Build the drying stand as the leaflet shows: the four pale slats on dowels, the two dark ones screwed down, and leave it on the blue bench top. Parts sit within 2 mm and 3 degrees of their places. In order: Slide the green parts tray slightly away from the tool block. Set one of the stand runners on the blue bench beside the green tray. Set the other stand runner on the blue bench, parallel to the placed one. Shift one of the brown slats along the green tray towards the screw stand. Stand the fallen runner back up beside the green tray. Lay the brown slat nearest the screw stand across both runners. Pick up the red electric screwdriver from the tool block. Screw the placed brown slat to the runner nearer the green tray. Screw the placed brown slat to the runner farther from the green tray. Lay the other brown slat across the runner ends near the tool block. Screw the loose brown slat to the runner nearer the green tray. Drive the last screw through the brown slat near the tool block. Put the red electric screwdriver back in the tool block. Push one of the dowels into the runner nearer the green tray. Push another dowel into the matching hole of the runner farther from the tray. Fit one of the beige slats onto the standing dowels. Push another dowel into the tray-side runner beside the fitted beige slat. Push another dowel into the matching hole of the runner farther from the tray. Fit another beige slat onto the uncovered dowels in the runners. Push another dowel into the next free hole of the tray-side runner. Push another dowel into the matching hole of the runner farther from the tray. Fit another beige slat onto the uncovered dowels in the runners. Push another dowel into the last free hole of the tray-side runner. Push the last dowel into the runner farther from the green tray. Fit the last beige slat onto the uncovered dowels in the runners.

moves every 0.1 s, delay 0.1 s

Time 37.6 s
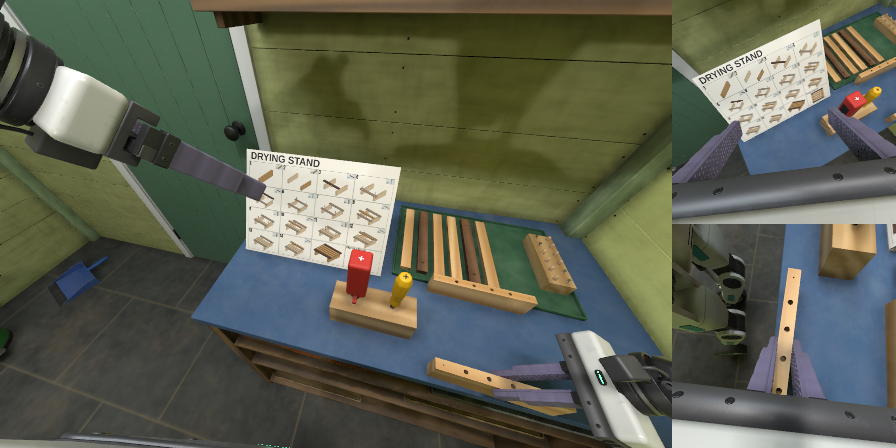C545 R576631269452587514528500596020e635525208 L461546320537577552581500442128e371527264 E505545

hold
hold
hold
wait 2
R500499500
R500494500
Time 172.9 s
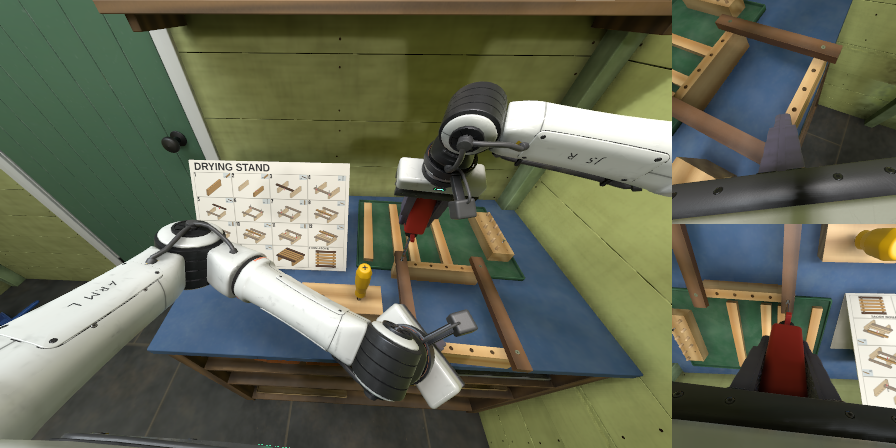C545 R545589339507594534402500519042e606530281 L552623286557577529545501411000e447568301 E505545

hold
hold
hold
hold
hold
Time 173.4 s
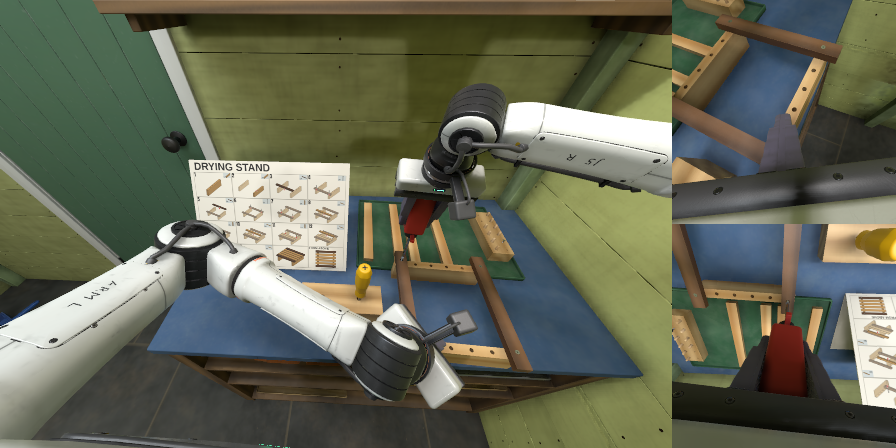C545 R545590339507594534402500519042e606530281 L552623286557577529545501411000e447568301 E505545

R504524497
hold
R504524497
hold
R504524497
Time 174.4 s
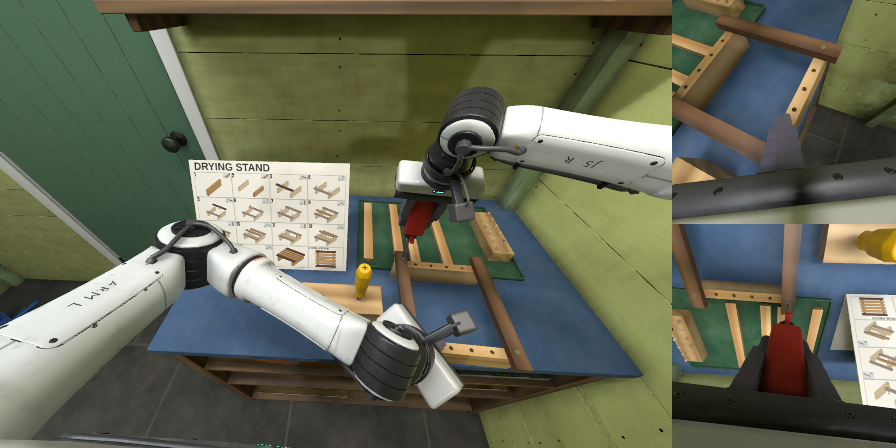C545 R545590339506594534402500519042e606530281 L552623286557577529545501411000e447568301 E505545

R504524497
hold
R504524497
hold
R504524496
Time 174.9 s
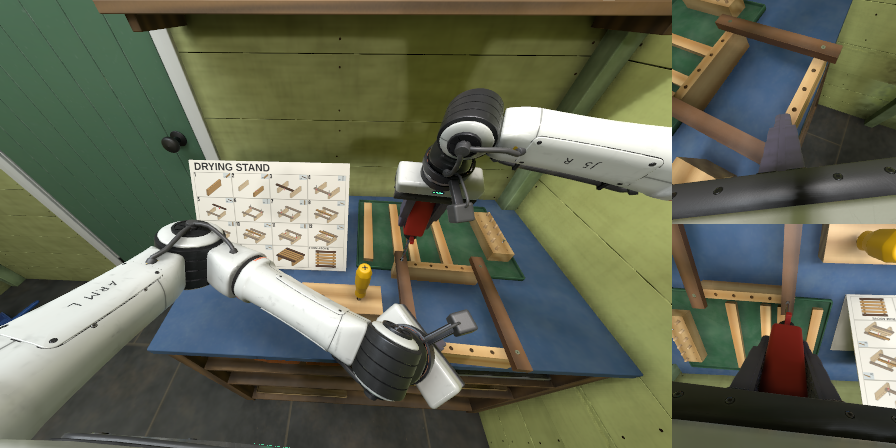C545 R545591339506594534402500518042e606531281 L552623286557577529545501411000e447568301 E505545

hold
R505524497
R505524497
R504524497
R504525497
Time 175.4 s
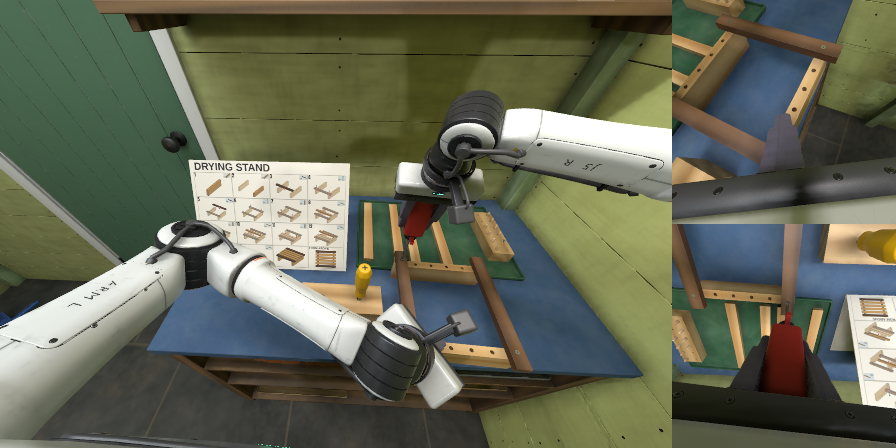C545 R545591339506594534402500518042e606531280 L552623286557577529545501411000e447568301 E505545

hold
hold
hold
hold
hold
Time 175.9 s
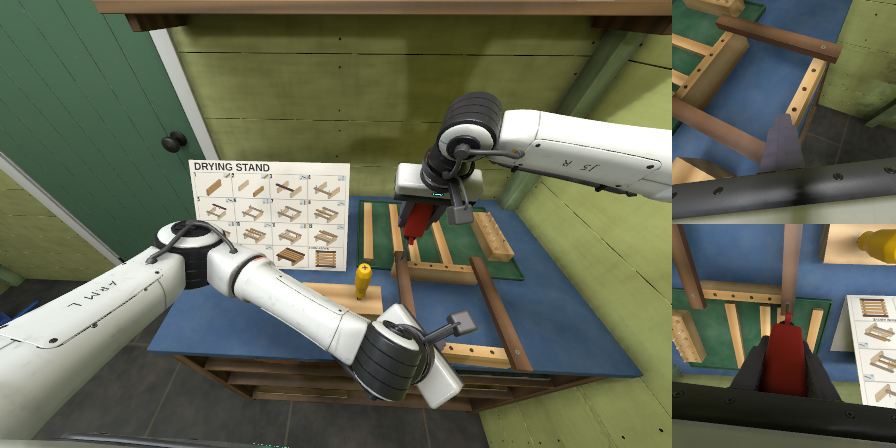C545 R544592339506594534402500518042e606531281 L552623286557577529545501411000e447568301 E505545

R505524496
hold
hold
R504524497
hold
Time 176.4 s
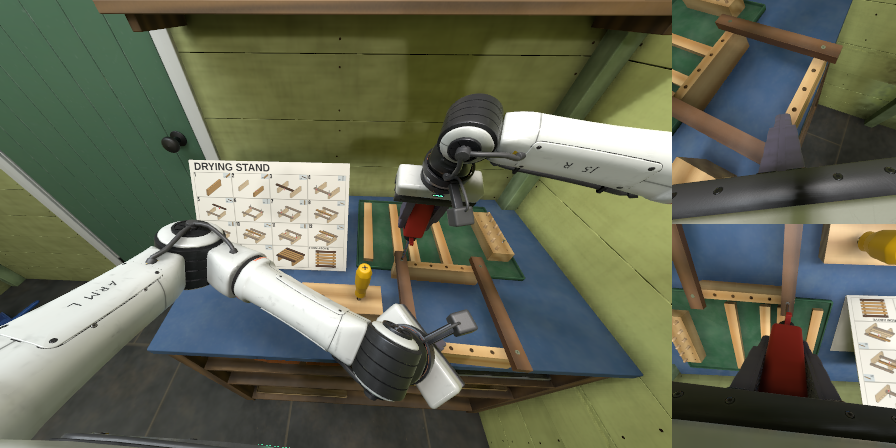C545 R545592339506594534402500518042e606531280 L552623286557577529545501411000e447568301 E505545

hold
hold
R505524496
hold
R505525496
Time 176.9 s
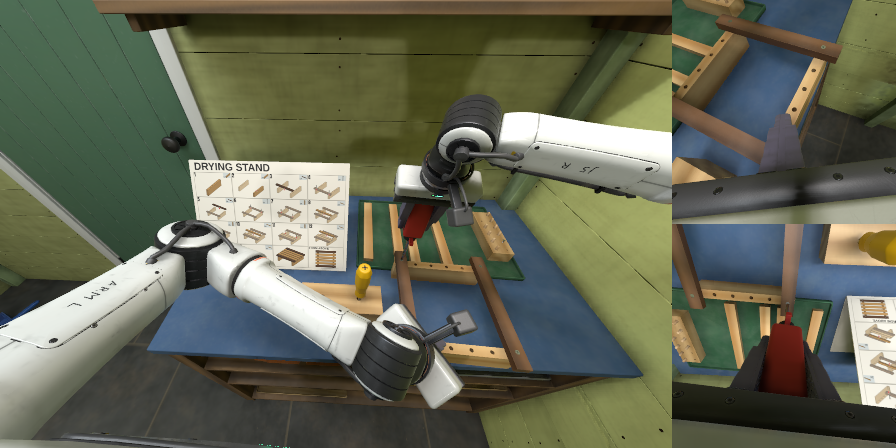C545 R544592339506594534401500517042e606531280 L552623286557577529545501411000e447568301 E505545

hold
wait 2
R503517498497503499500
R502509499498503499500
R502504500498503500500
R502499500499503500500
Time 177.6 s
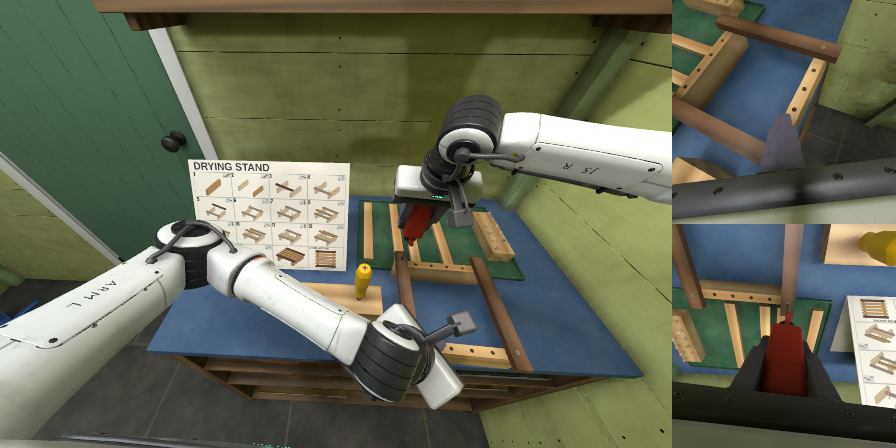C545 R544592338507594534402500518042e606531280 L552623286557577529545500411000e447568301 E505545

R501495500
R501491500
R501493500
hold
hold
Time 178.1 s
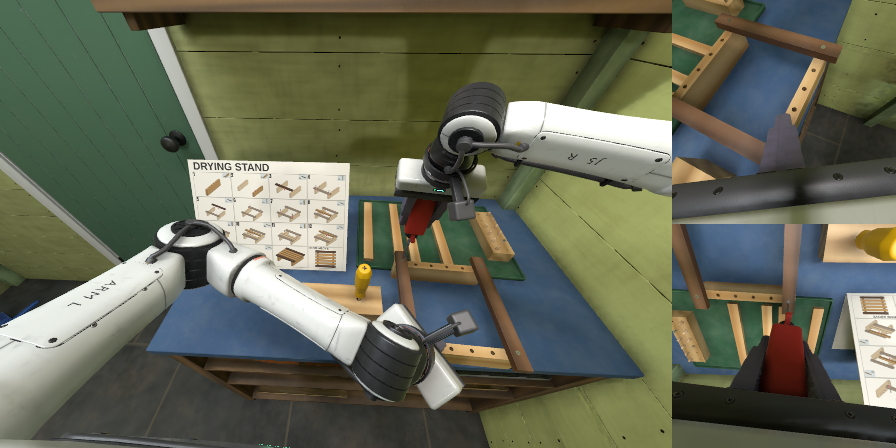C545 R545589338508594534402501520042e605530280 L552623286556578529545500411000e447568301 E505545

hold
hold
hold
R500501500
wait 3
R516493505500504500500
R533488509500507500500
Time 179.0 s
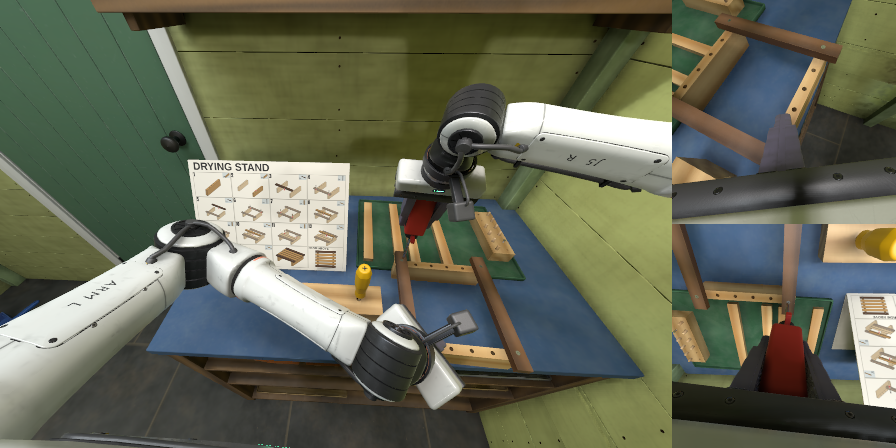C545 R547589339509594533403501522042e606529279 L552623286557577529545500411000e447568300 E505545

R545492512500508501500
R551499514500508500500
R554503515500509500500
R554503515500509500500
R554503515500509500500
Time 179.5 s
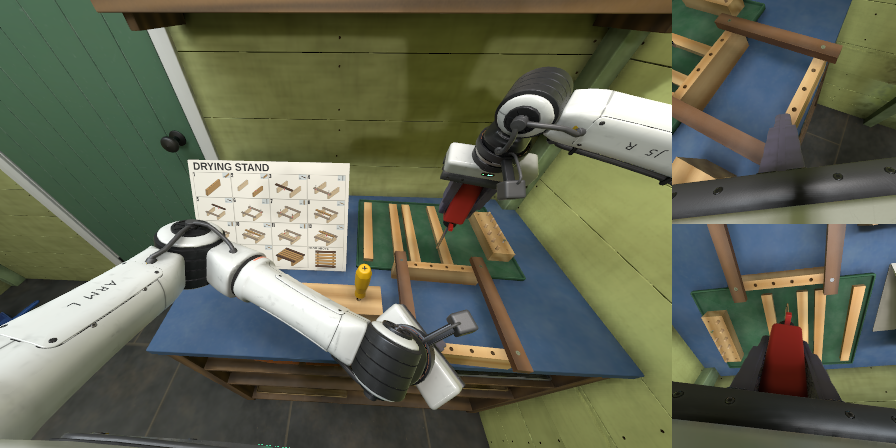C545 R574588346513594531407500538042e616531270 L552623286556577529545500411000e447568301 E505545

R553503515501509499500
R553503515501509499500
R554503514500508500500
R553503514500508500500e504499495
R553503515501509499500
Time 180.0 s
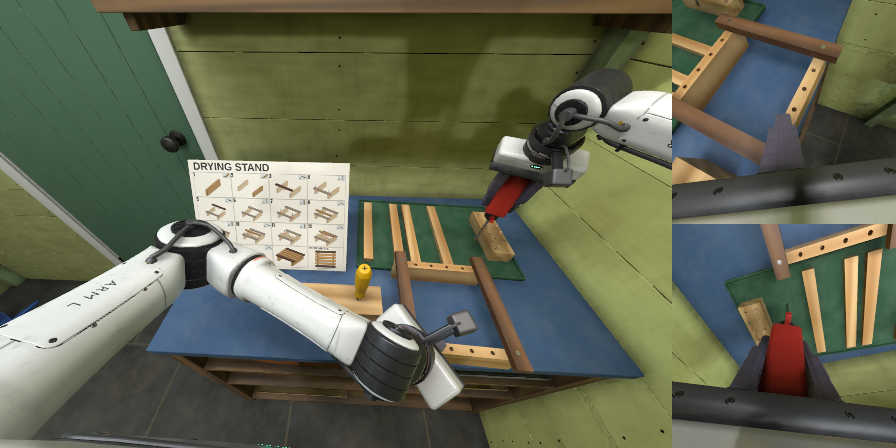C545 R601590353517594529414500551042e620533266 L552623286556577529545500411000e447568301 E505545

R553503515501508499500
R551506514500508500500
R540512511500508500500
R526517508501506499500
R512512505501504499500
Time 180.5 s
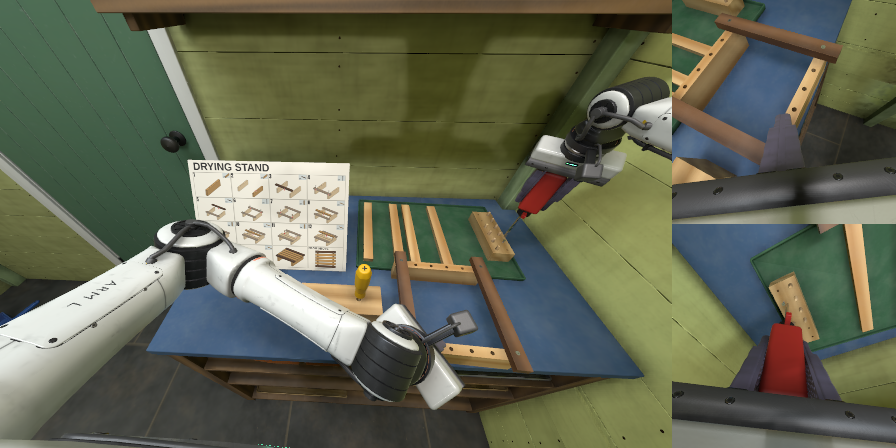C545 R627594359521594526423500564042e619534267 L552623286556577529545500411000e447568300 E505545

R503504502
hold
hold
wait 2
R499498500
hold
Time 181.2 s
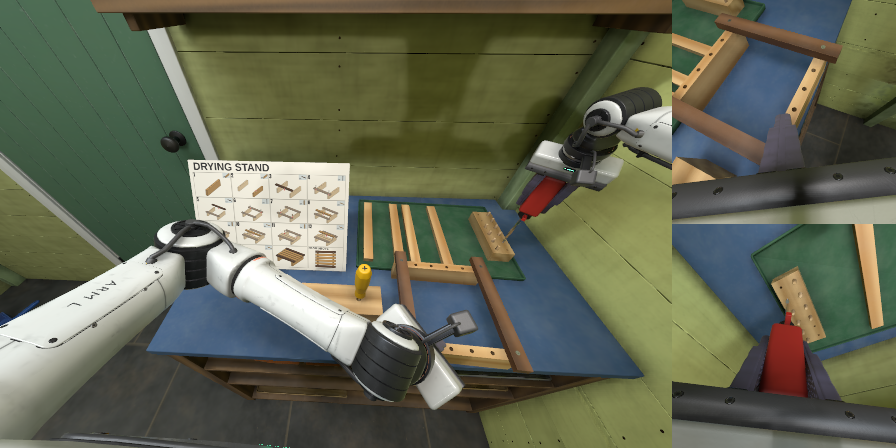C545 R629596360522594526424500565042e619535268 L552623286556577529545500411000e447568300 E505545

hold
hold
R501502500
R501503500
R501504499
R501504499
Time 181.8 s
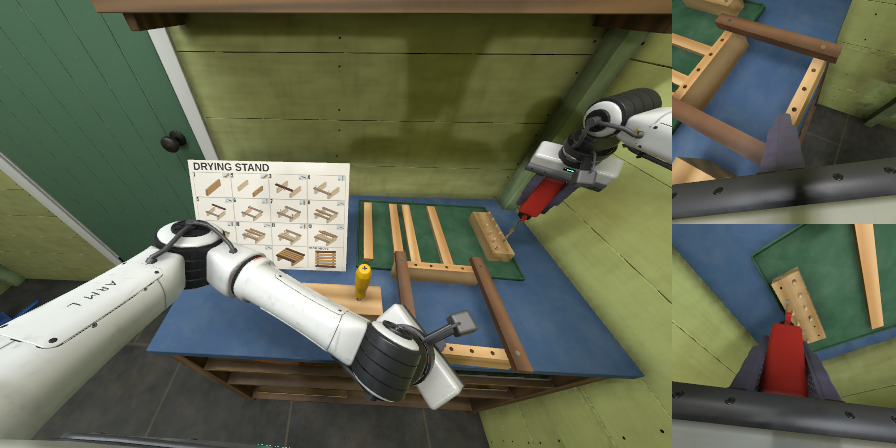C545 R629597360522594526424500565042e619536267 L552623286556577529545500411000e447568300 E505545

R501505499
R501505499
R500505499
R501506499
hold
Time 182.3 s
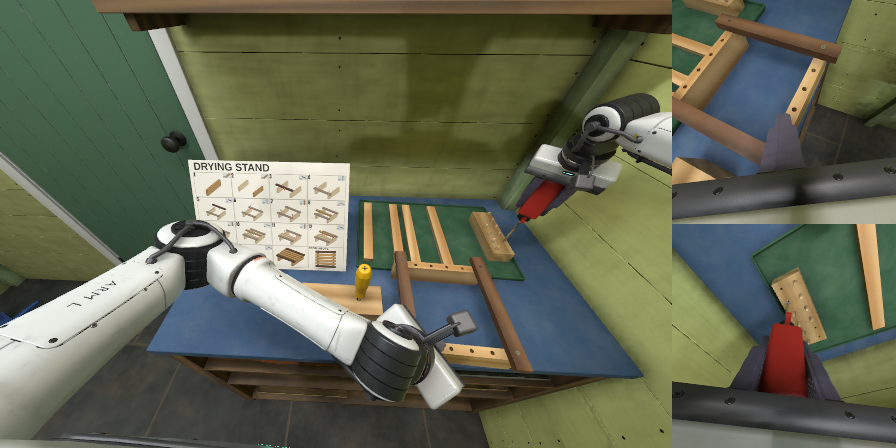C545 R629598360522594527424499565042e620536267 L552623286556577529545500411000e447568301 E505545

hold
hold
hold
hold
R500501501 L498505501
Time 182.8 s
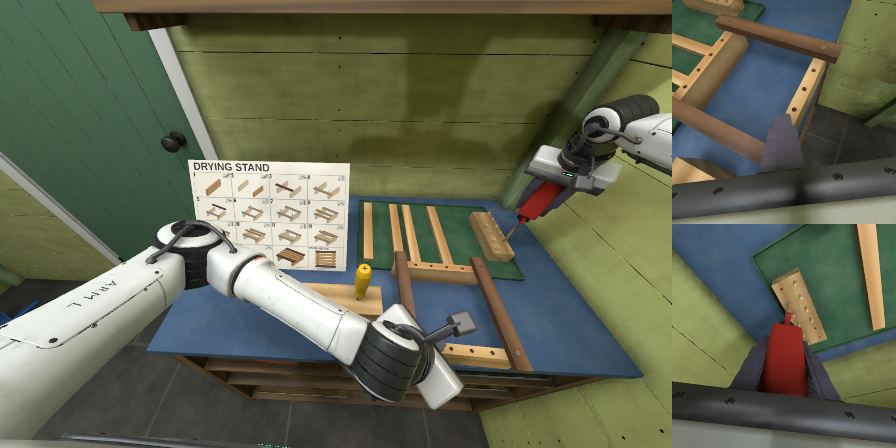C545 R629598360522594527424499565042e620536267 L552623286557577529545500411000e447568301 E505545

R500497501 L500499502498501502500
R500491501 L504489509499504502500
R500484501 L509479519500507501500
R499481501 L514483532500508500500e497475508
R499481500 L518494542500509500500
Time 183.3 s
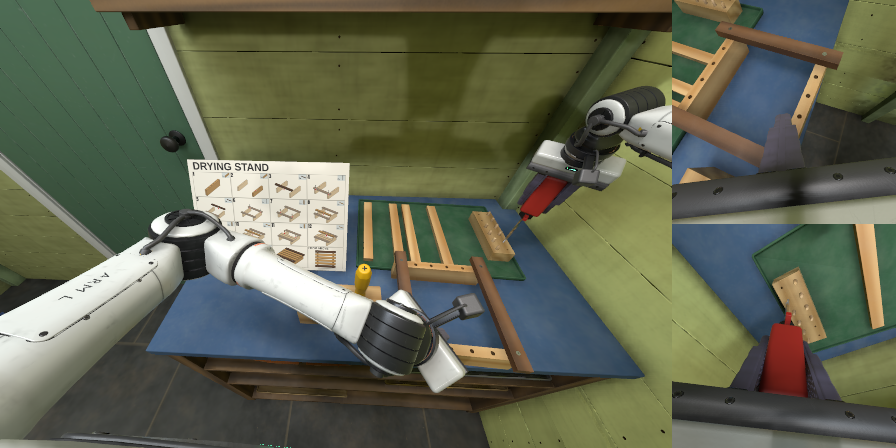C545 R629595360522594526424500565042e619535267 L554619290556579525540500408000e446562302 E505545

R499483500 L519499547500509500500
R499482500 L518499547500509500500
R497476497 L512499548500510500500
R491471492 L505499550500511499500
R479473482 L493500548501512499500
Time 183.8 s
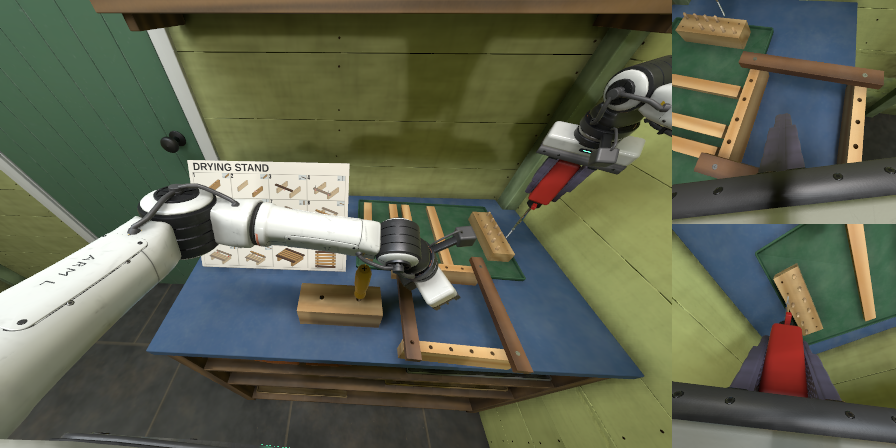C545 R628585359522594526424500565042e618531267 L563617314559579514523500403000e448554304 E505545

R467478473 L483502543501511499500
R461487467 L484510530501509500500
R459495465 L489518516501507500500
R459500465 L496517506501504500500
R458500465 L498511502
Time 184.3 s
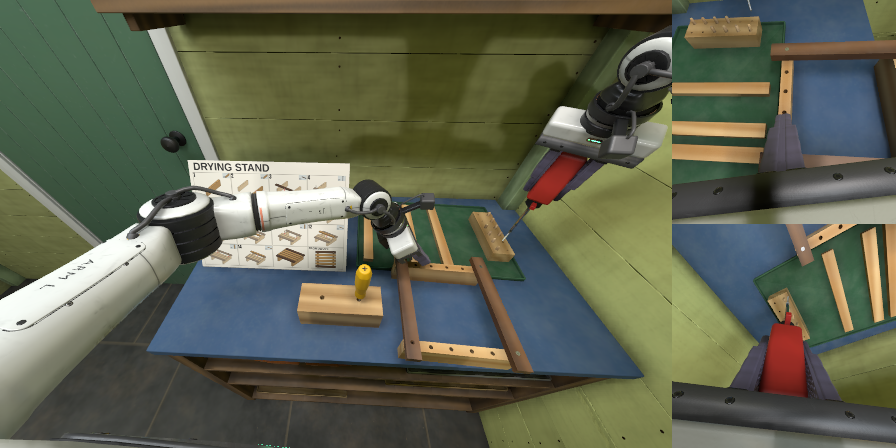C545 R609576343523593527424500565042e625528258 L557622334562579503505500400000e447559303 E505545

R457500464e503496494 L499507499
R457500464e501495497 L498507499
R458500465e498496502 L497509498
R458501466e495495506 L497511498
R457501465 L497512498
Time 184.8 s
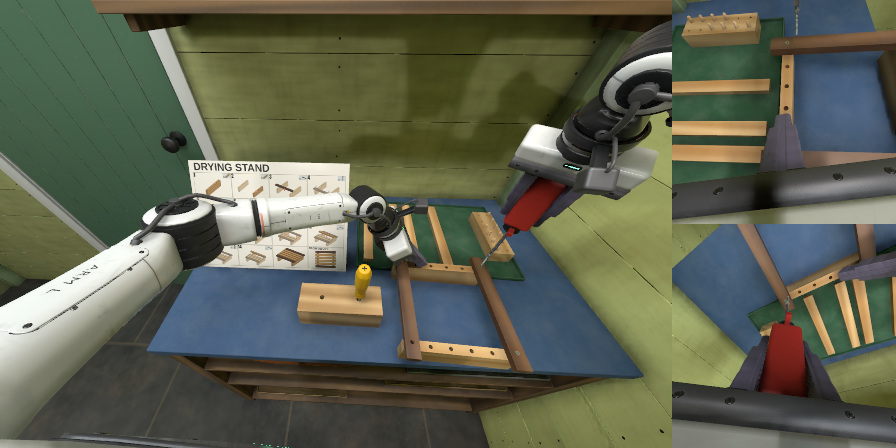C545 R586575325523594527424500565042e625526258 L557624335563578503504501400000e447560303 E505545

R457501465
R457500466
R458500466e483485518
R458501466e479478518
R457501465e475471518
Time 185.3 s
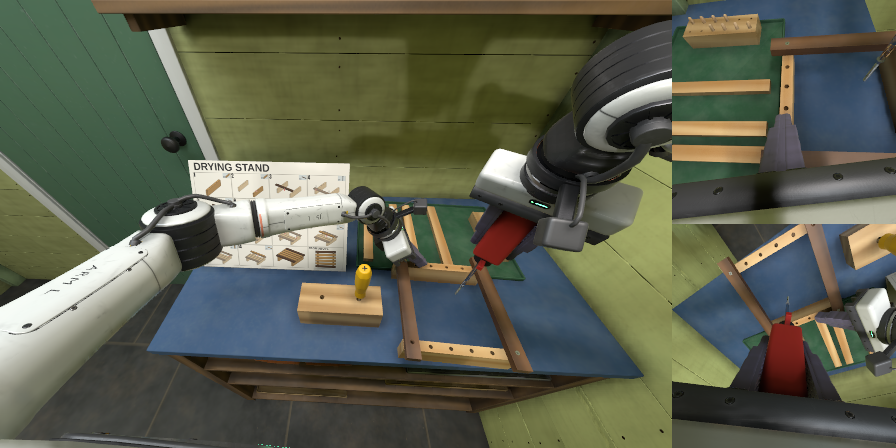C545 R563575306523593527424500565042e617519266 L558623335563577504505501400000e446560303 E505545

R457502465e469470520
R459504467e465477522
R468511474e469489520
R478515483e478498516
R489512491e488500509
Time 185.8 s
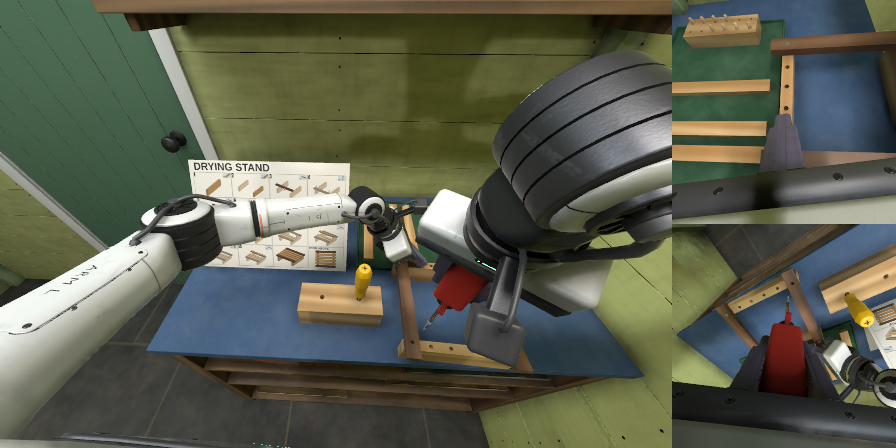C545 R543578289523593527424500565042e601509277 L558623335564577504505501400000e447560303 E505545

hold
hold
hold
R499501501
R498502502
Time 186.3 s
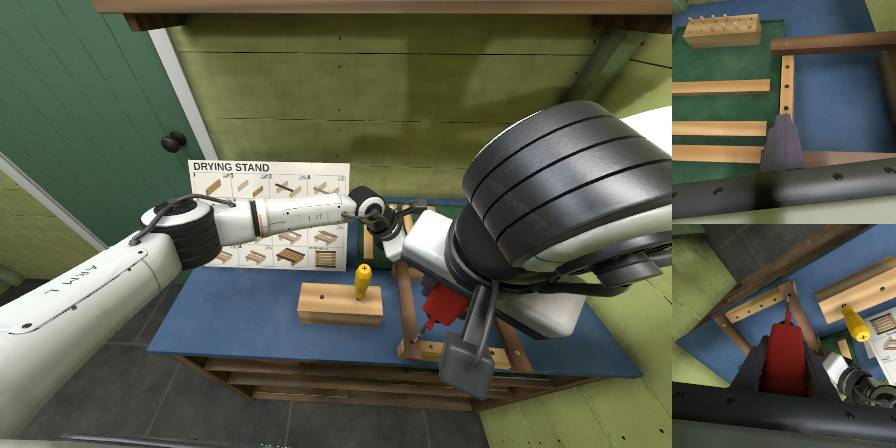C545 R541580288522594526424500565042e600509277 L558623335563577504505501400000e446560303 E505545

R498502502
hold
R500502501
R501504501
R501505500
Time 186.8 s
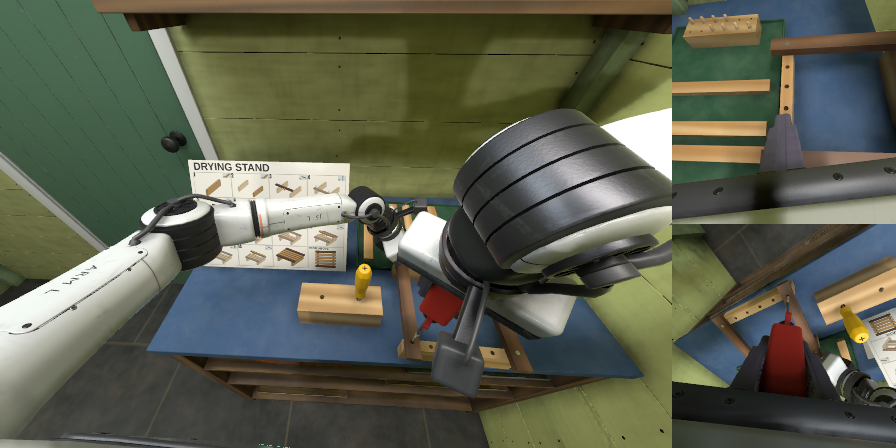C545 R540582288522594526424500565042e599510278 L558623335563577504505501400000e446560303 E505545

R500505500
R500503501
hold
hold
hold
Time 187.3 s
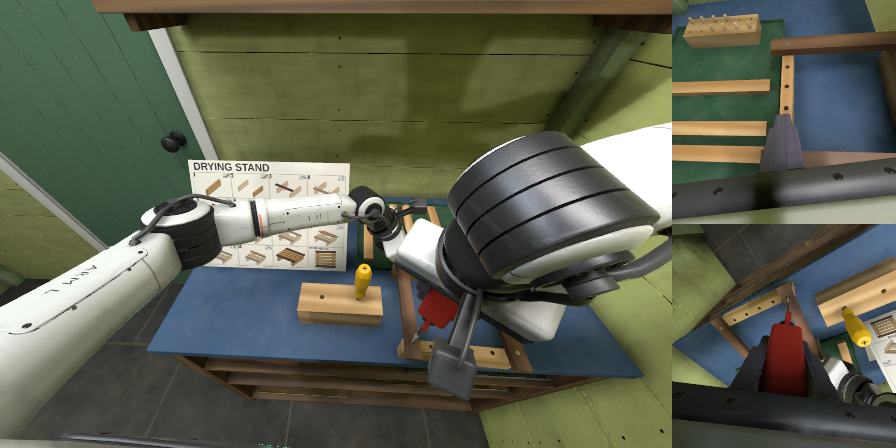C545 R540584288522594526424500565042e599511279 L558623335563577504505501400000e446560303 E505545

R501502501
R501504501
R501506501
R500506500
R500505500
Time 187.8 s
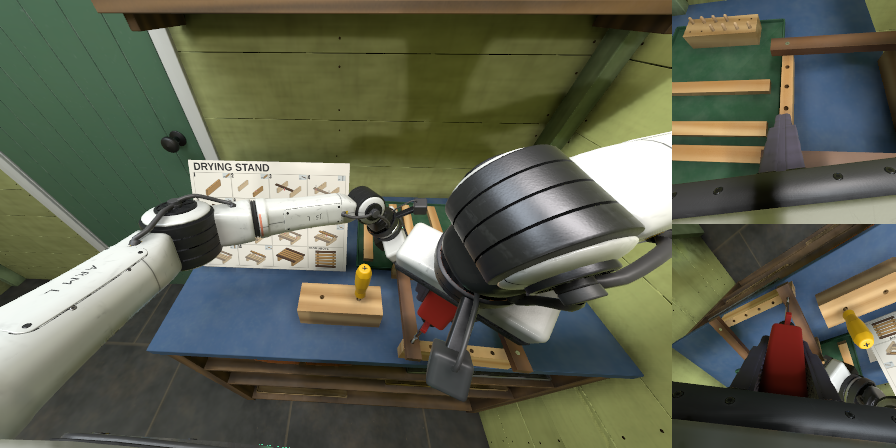C545 R541586288522594526424500565042e599512279 L558623335563577504505501400000e446560303 E505545

R501503500
R501503500
hold
hold
R501503500
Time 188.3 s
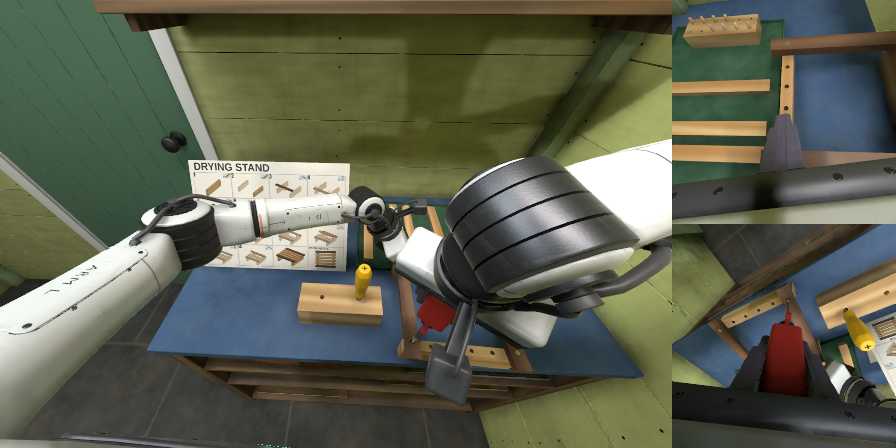C545 R541587288522594527424499565042e599512280 L558623335563577504505501400000e446560303 E505545

R501504499499500500500
R501505499
R502506499
R502507499
R502508499
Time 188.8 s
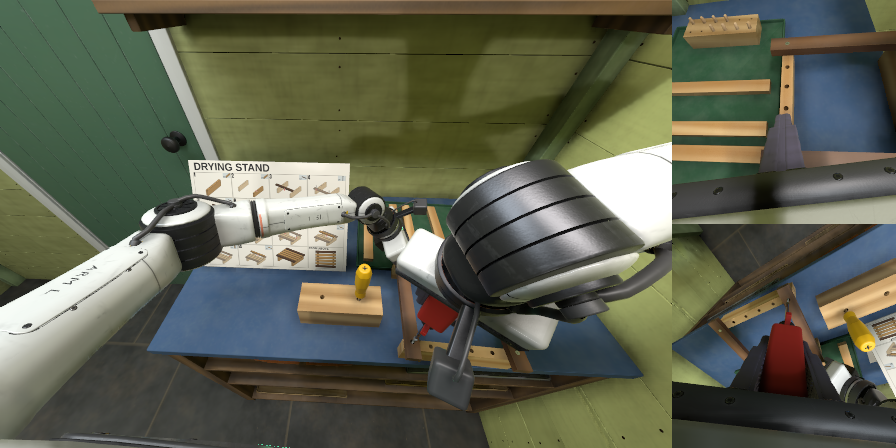C545 R541587288522594527424499565042e600513280 L558623335563577504505501400000e447560304 E505545

R501509499
R502510499
hold
hold
hold
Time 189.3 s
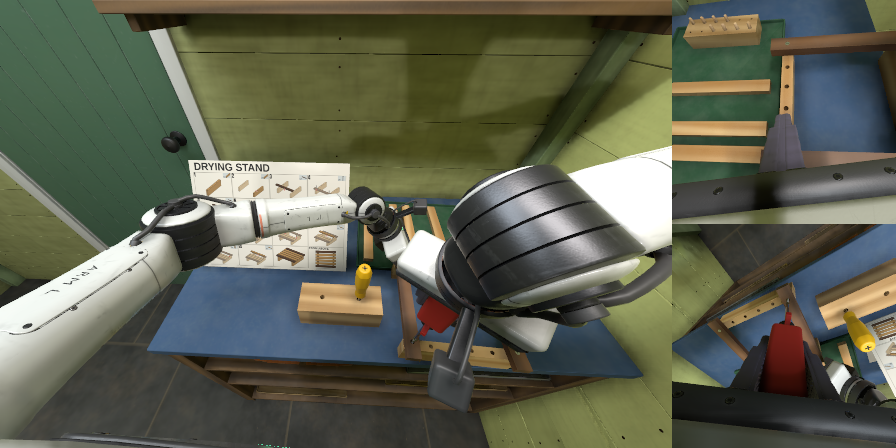C545 R541587288522593528424498565042e600513280 L558623335564577504505501400000e447560304 E505545

hold
hold
R502510500497500500500
R502513500496500500500
R502514499
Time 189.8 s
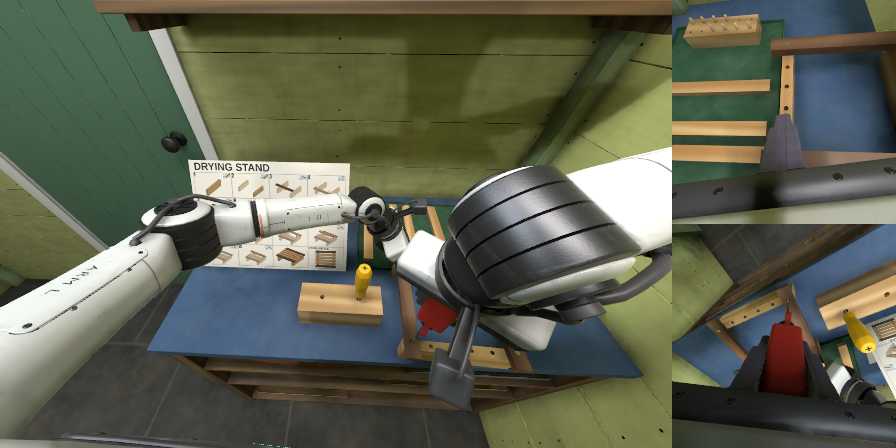C545 R541588288522594527424499565042e600514280 L558623335563577504505501400000e447560304 E505545

R502515498
R503515498496501500500
R503516498 L497512498498501503500
hold
R502516498
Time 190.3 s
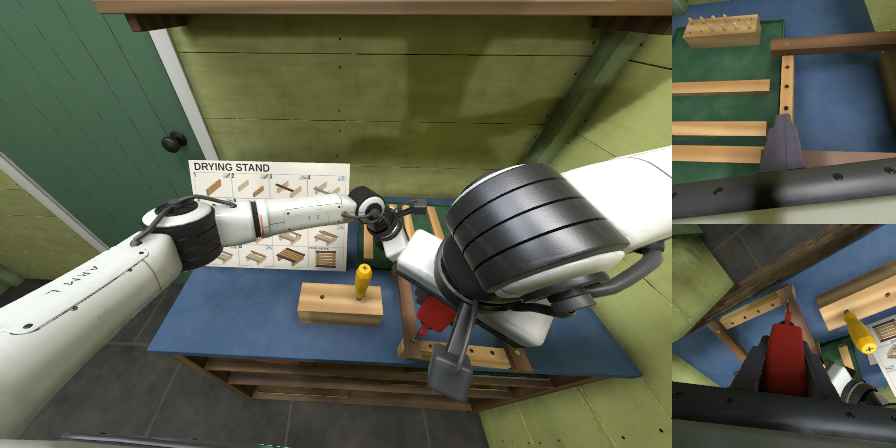C545 R541588288521594527424499565042e600514280 L558623335564577503504501400000e447561304 E505545

hold
R503516498
hold
R503516497
R502516497
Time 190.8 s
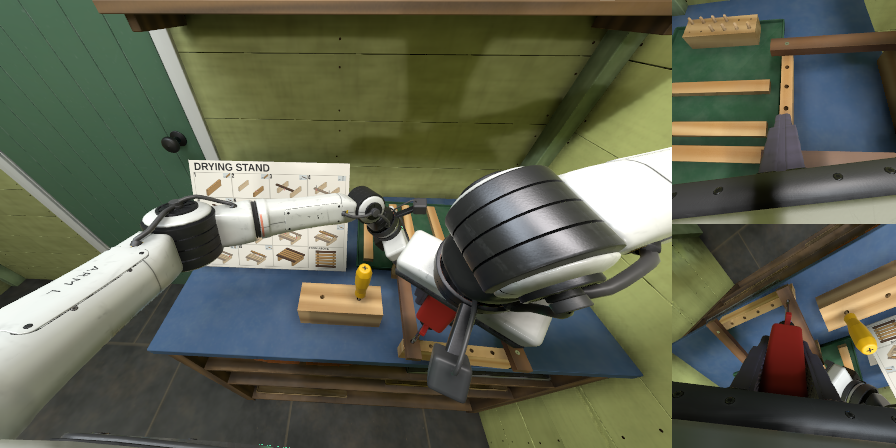C545 R541589289521594526424499565042e601514280 L558623335564577503504501400000e447561304 E505545

R502517498
hold
R503517498
hold
R503517497
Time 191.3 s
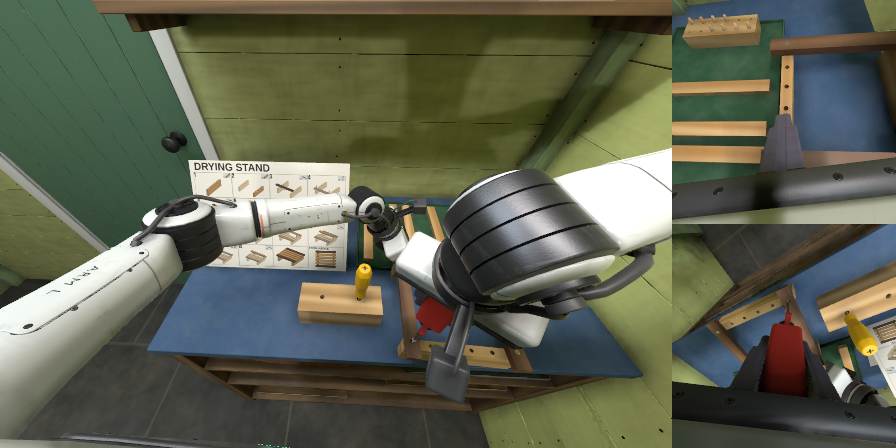C545 R541589289522594526424499564042e600515280 L558623335564577503504501400000e447560304 E505545

hold
R503517498
R502517498
hold
R503517497
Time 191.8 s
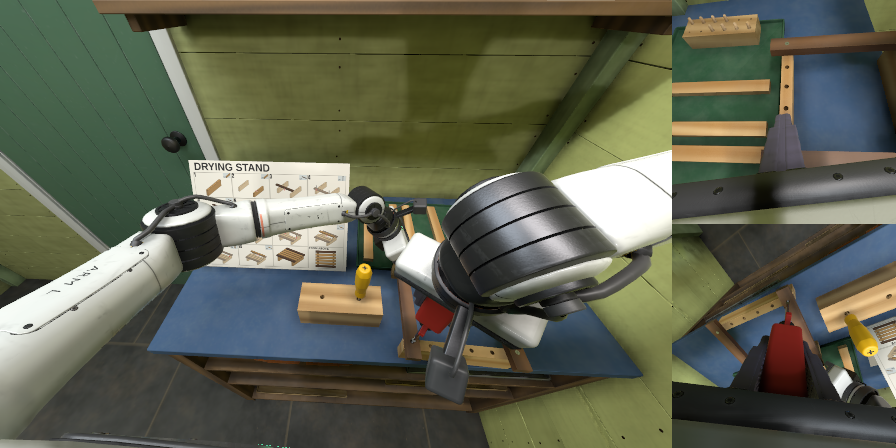C545 R541590289522594527423500564042e600515281 L558623335564577503504501400000e447560304 E505545

R503517497497501500500
hold
R503517498
R503517498
hold
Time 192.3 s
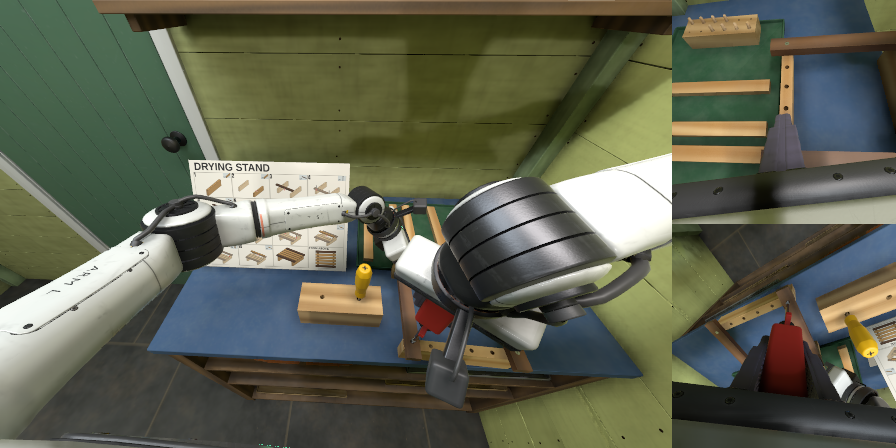C545 R541590289522594527423499564042e600515281 L558623335564577503504501400000e447560304 E505545

R503517498
hold
R503517498
hold
R503517497
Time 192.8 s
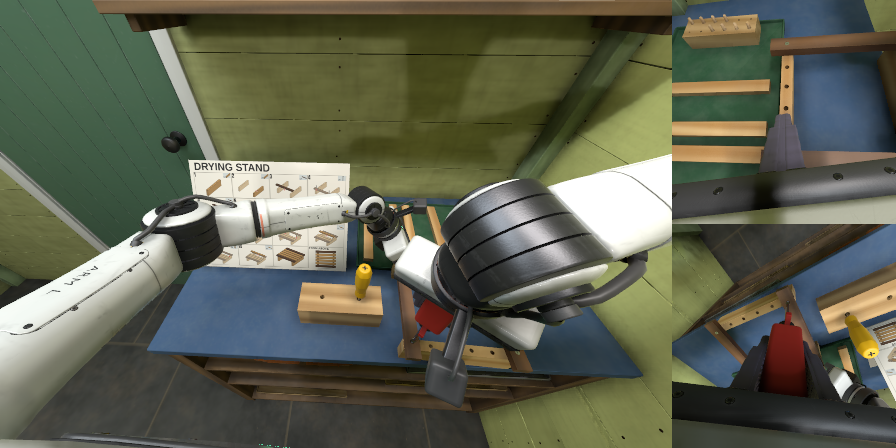C545 R541590289521594527423499564042e600515281 L558623335564577503504501400000e447560304 E505545

hold
R503517498
R503517498
R503517498
hold
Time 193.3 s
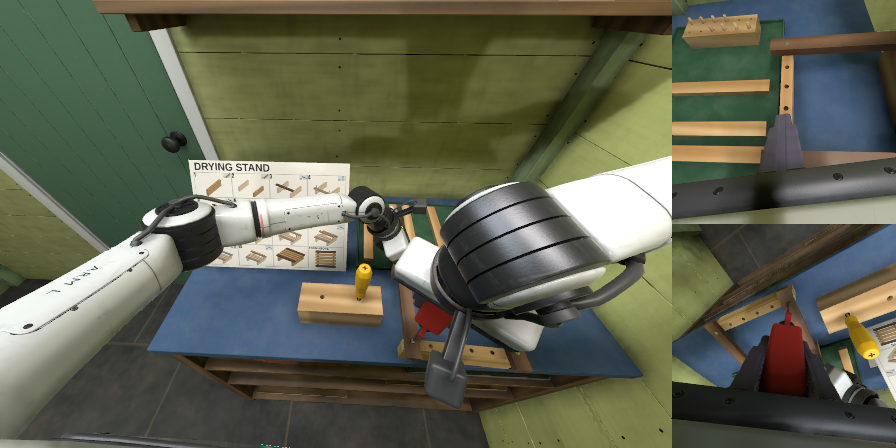C545 R541591288521594527423499564042e600515281 L558623335564577503504501400000e447560304 E505545

R503517498
R503518498
hold
hold
hold
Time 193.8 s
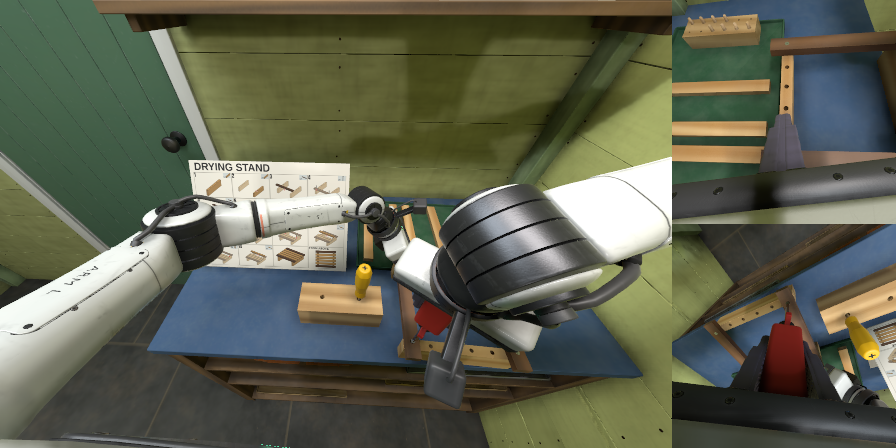C545 R541591289521594527423499564042e600516281 L558623335564577503504501400000e447561304 E505545

R503517497
R503518497
hold
hold
hold
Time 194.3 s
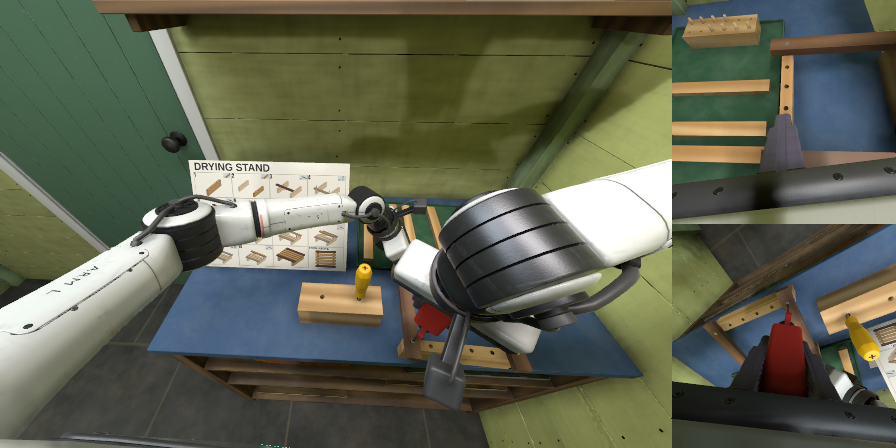C545 R541591288522594527423499564042e600516281 L558623335564577503504501400000e447560304 E505545

R503517498
hold
hold
hold
R503517497
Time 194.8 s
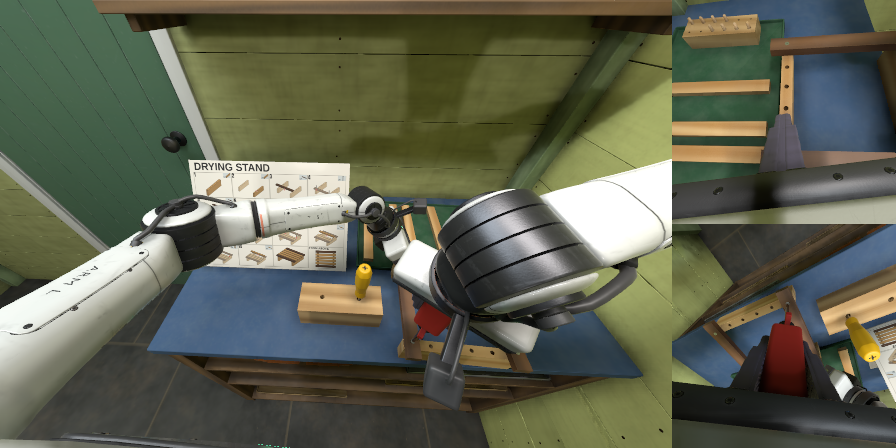C545 R541592288521594527423499563042e600516281 L558623335564577503504501400000e447560304 E505545

R503517497
R503518497
hold
hold
hold
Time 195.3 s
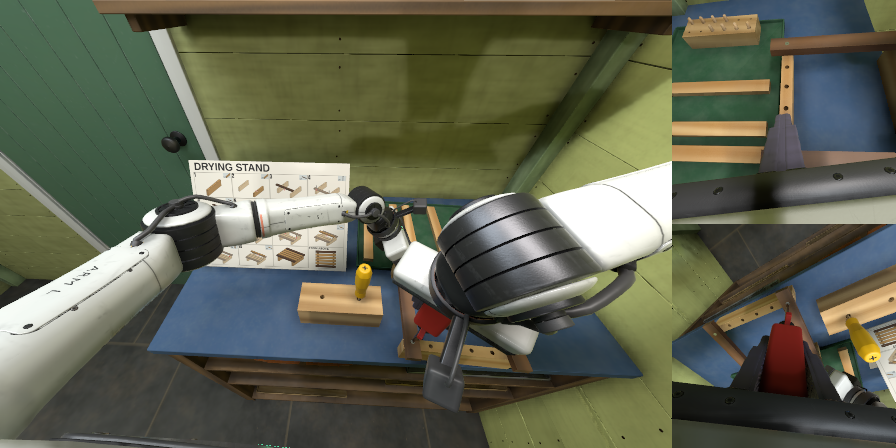C545 R541592288521594527423499563042e600516281 L558623335564577503504501400000e447561304 E505545

R503518498
hold
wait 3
R503513498497503500500
R502507499498503500500
R501504500
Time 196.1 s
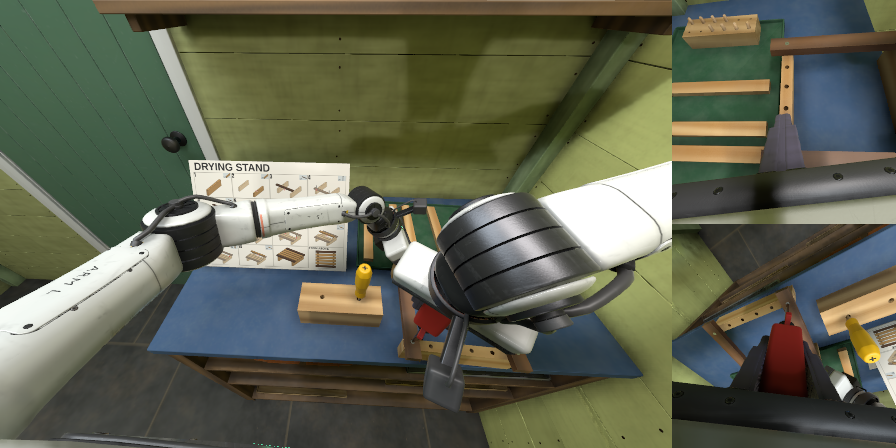C545 R541592288521594528422499563042e599516281 L558623335564577503504501400000e447560304 E505545

R501500500499503500500
R501496500
R501492500
R500493500
hold
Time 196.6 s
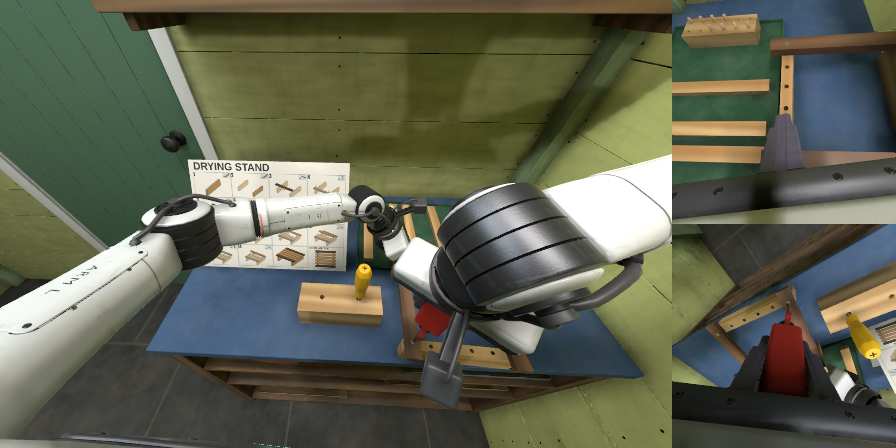C545 R541590288522594526424500565042e599515281 L557623335563577503504500400000e447560303 E505545

hold
hold
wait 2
R501501501
hold
R500501501
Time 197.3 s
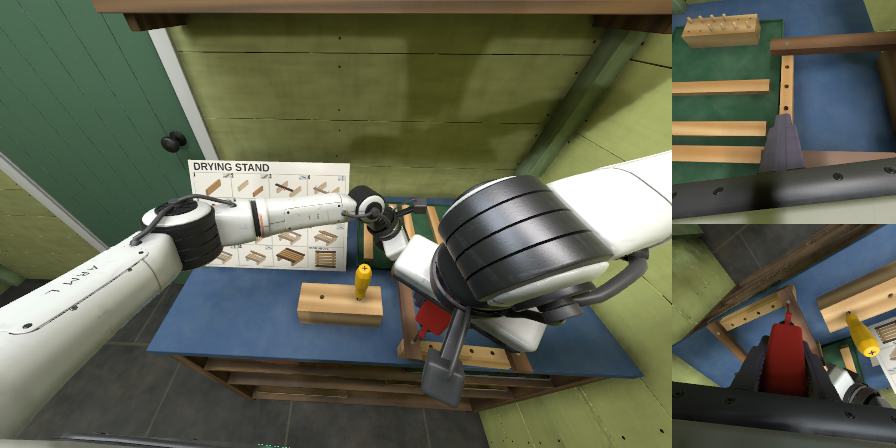C545 R541590288522594526424500565042e599515281 L557623335563577503504500400000e447560303 E505545

hold
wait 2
L498506499
L499499500
L496483500500497502500
R500499500 L491466501500493501500
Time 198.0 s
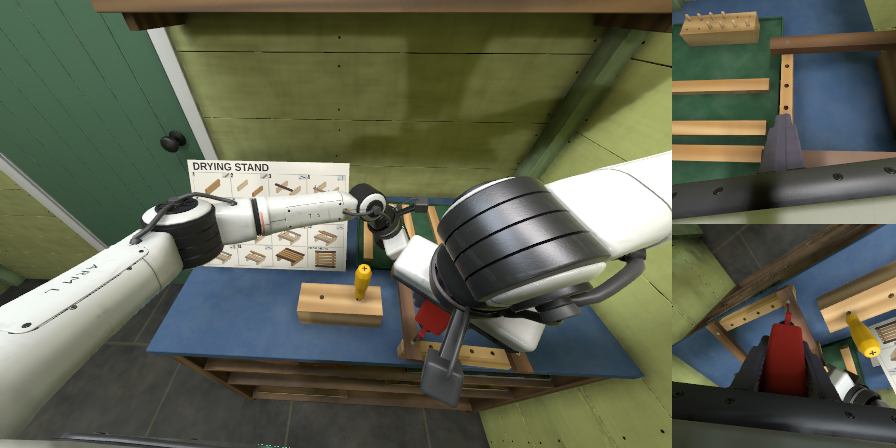C545 R541590288522594526424500565042e599515280 L557622334562579502504500400000e447559303 E505545

L475467503500491500500
L460477505500490500500
L451488505500490500500
L448494504500490500500
L447497504500490500500
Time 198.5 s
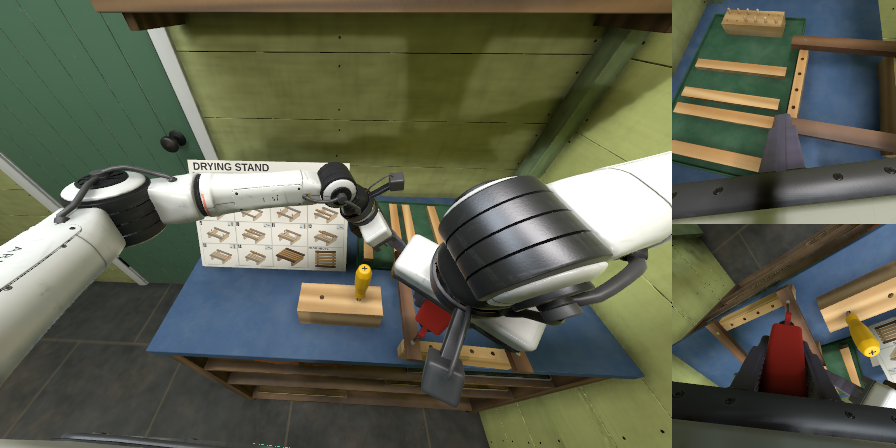C545 R541590288522594526424500565042e599515280 L538609337560578514522501403000e429550305 E505545

R497498500500499500500 L447498504499490500500
R485492501500494500500 L447499504499491500500e456494484
R470487502500488500500 L447499505500491500500e457493481
R456490503500487500500 L446498505500491500500e459495478
R448496504500487500500 L446497505500490500500e460495475
